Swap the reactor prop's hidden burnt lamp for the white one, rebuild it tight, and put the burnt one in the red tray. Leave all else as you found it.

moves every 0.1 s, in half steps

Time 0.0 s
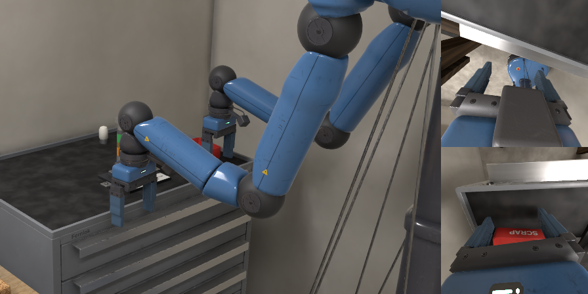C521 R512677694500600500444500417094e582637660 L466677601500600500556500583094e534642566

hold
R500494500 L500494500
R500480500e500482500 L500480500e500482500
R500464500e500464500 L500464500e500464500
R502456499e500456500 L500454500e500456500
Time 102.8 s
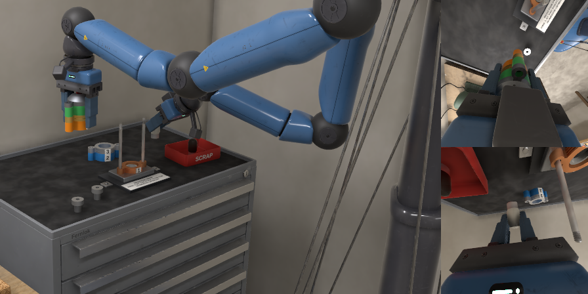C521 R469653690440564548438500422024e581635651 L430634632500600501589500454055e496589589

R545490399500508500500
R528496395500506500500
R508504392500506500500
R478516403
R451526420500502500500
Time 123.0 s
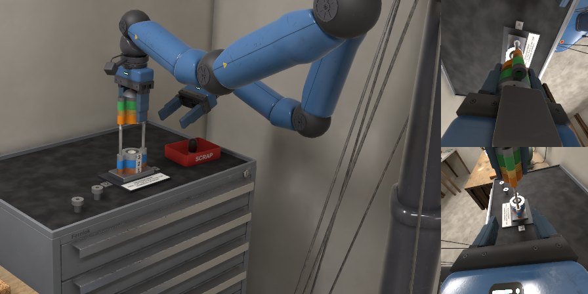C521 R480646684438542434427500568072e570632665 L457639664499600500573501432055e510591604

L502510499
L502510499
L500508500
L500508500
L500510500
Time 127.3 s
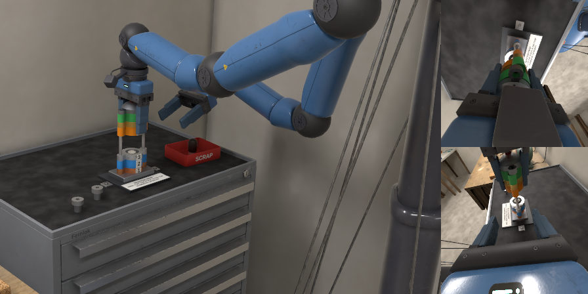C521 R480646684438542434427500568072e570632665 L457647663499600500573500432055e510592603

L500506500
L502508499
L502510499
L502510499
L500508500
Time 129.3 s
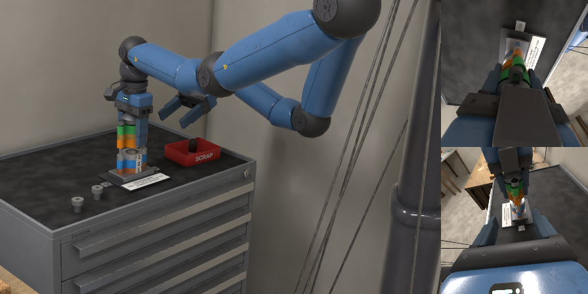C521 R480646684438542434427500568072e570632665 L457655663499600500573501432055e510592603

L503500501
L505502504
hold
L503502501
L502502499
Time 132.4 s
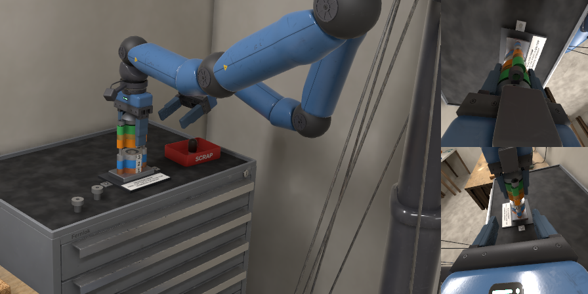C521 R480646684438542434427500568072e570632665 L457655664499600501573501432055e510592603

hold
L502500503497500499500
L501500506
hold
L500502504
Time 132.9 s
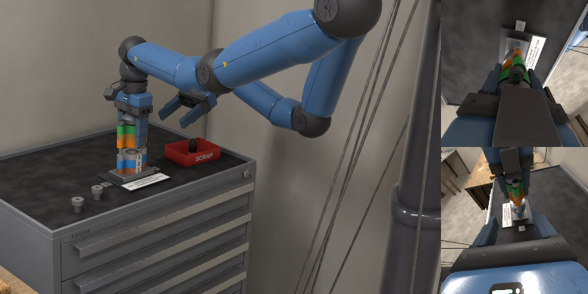C521 R480646684438542434427500568072e570632665 L457655664500600500573500432055e510590604

L500502500
L501500497
L501500493
L502502492
L505502497
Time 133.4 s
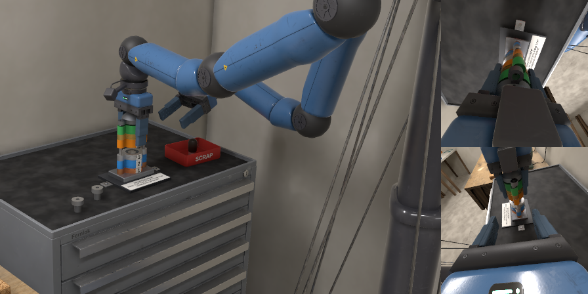C521 R480646685438542434427500568072e570632665 L457655663499600500573500432055e510592603

L510502501
L508502502
L505502502
L503502501
L497502499
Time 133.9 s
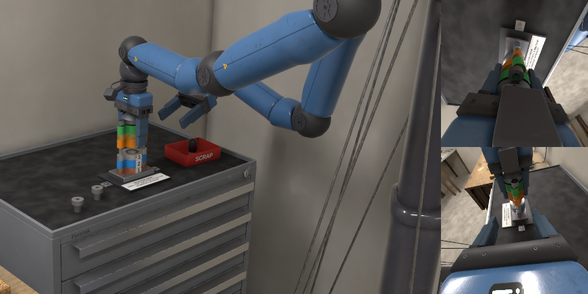C521 R480646684438542434427500568072e570632665 L457655663500600500573500432055e510591603

L495500498
L493500499
L497500499
L502502499
L504502500
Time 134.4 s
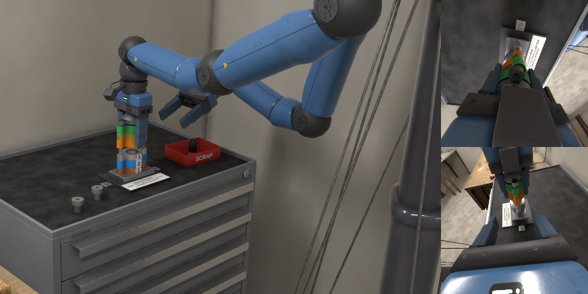C521 R480646684438542434427500568072e570632665 L457655663499600500573500432055e510591604

hold
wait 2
L502504499
L502508499
L502512499
L502518499
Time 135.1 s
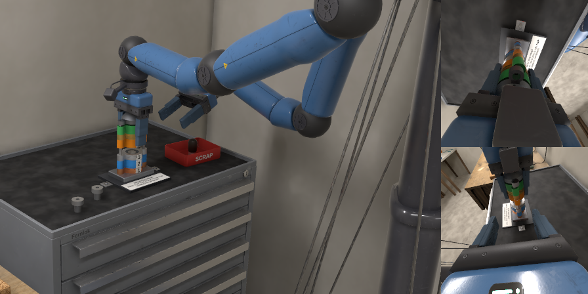C521 R480646684438542434427500568072e570632665 L457655663499600500573501432055e510591604

L502498499
hold
hold
hold
hold
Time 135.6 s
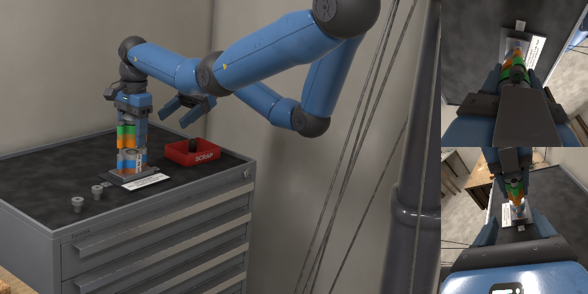C521 R479646684438542434427500568072e570632665 L457655663500600500573500432055e510591603

hold
L498498505
L496498509
hold
L498498505
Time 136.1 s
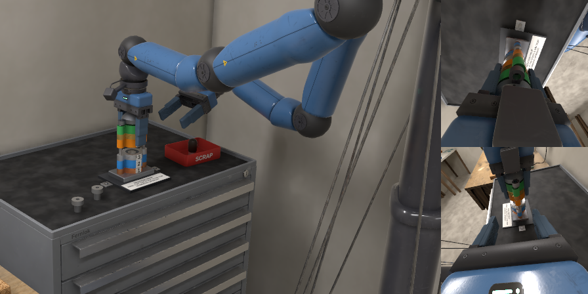C521 R480645684438542434427499568072e570632665 L457655664500600500573500432055e509589604

L503498501
L505498497
L509498495
L510498494
L510498501
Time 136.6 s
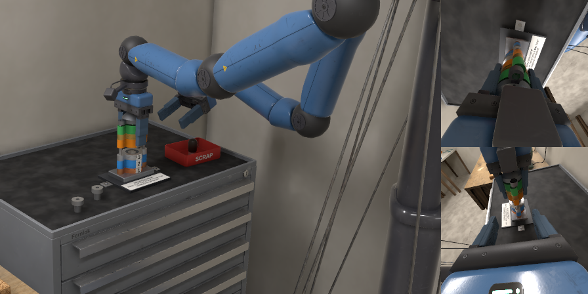C521 R479646685438542434427500568072e570632665 L457655663499600500573500432055e511593603

L509498509
hold
L506498506
L504498503
L501498497
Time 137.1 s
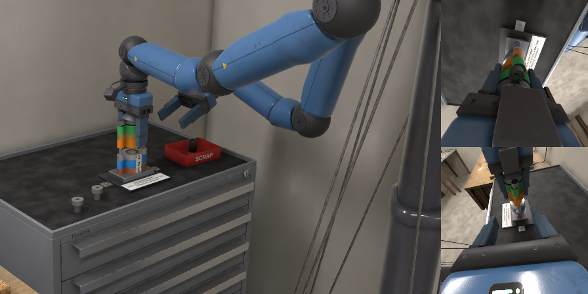C521 R479646684438542434427500568072e570632665 L457655663500600500573500432055e510591604

L498498497
L497498495
L499498498
L504498503
hold
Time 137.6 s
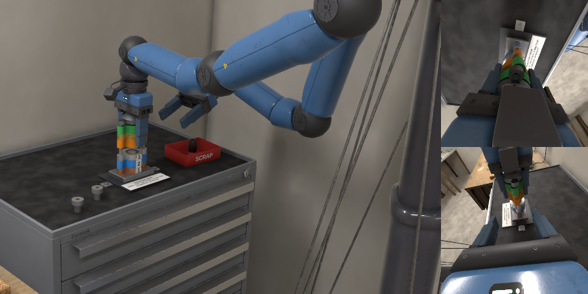C521 R480646684438542434427500568072e570632665 L457655663499600500573500432055e510591603

hold
hold
L503498501
L503502501
L503508501
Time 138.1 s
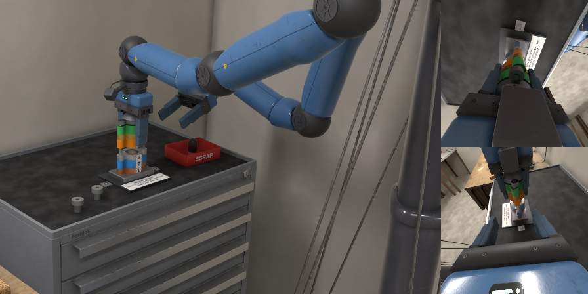C521 R480646684438542434427500568072e570632665 L457655663499600500573500432055e510591603

L503512501
L501498502
L503498501
hold
hold
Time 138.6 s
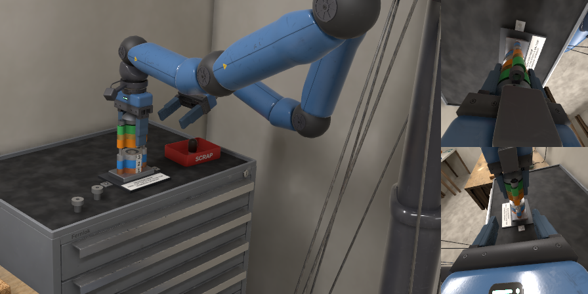C521 R479646684438542434427500568072e570632665 L457655664500600500573500432055e510591603

hold
hold
L496498500
L489498501
L491498500
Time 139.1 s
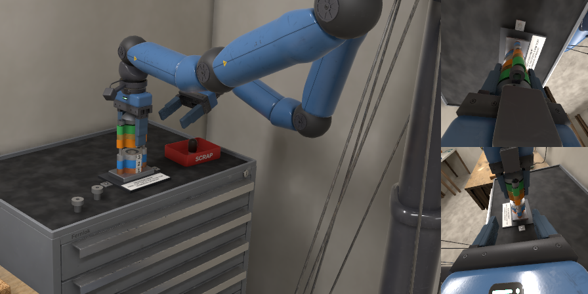C521 R480645684438542434427500568072e570632665 L457655663500600499573500432055e509590604

L494498501
L501498502
L505498502
L510498501
L513498502
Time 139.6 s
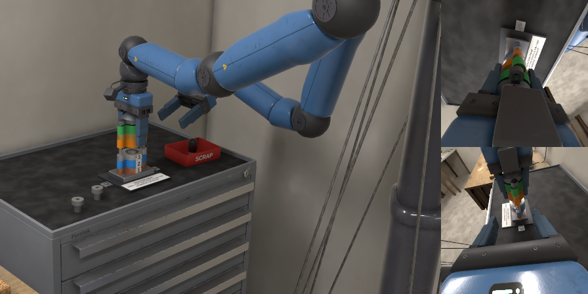C521 R479646684438542434427500568072e570632665 L457655663499600500573500432055e510592603

L507500508
L500498512
hold
L499498507
L501498502
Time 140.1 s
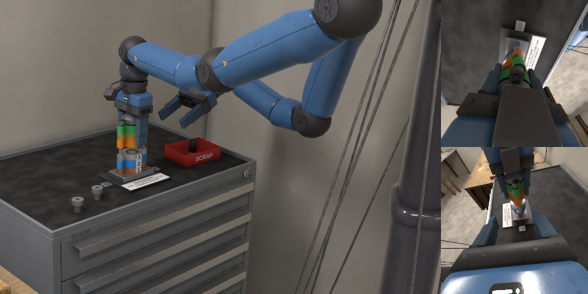C521 R480646684438542434427500568072e570632665 L457655664500600500573500432055e510590604

L501498497
L502498492
L501498490
L501498497
L502498503
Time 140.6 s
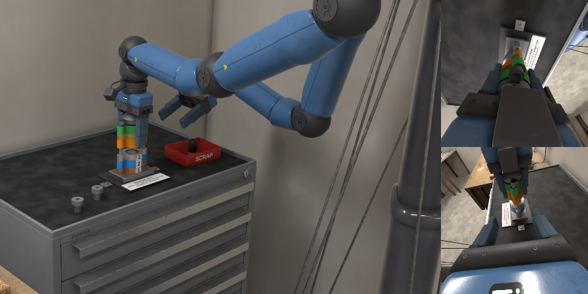C521 R480646685438542434427500568072e570632665 L457655663500600500573500432055e510592603

L500498504
hold
hold
hold
hold
hold
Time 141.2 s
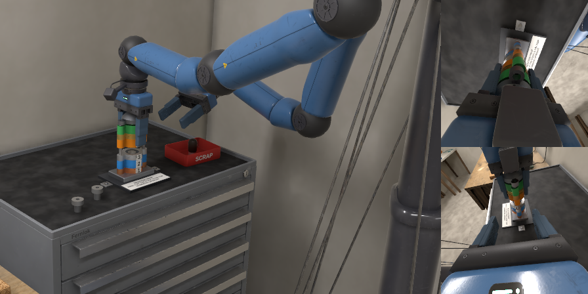C521 R480646684438542434427500568072e570632665 L457655664500600500573500432055e510591604

L500504500
L500508500
L500498500
hold
hold
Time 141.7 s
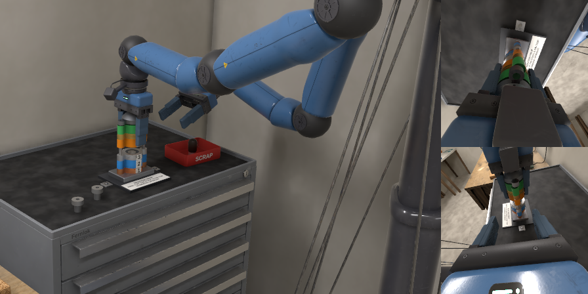C521 R480646684438542434427500568072e570632665 L457654664499600500573500432055e510591604

hold
hold
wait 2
L500498500
L500496500
L500496500500496500500
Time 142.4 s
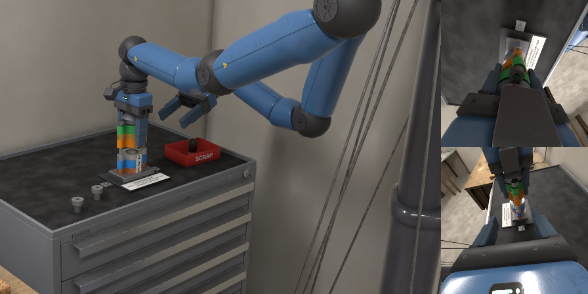C521 R480646684438542434427500568072e570632665 L457655664500600500573500432055e510591604

L500496500500494500500
hold
hold
L500494500
L500490500
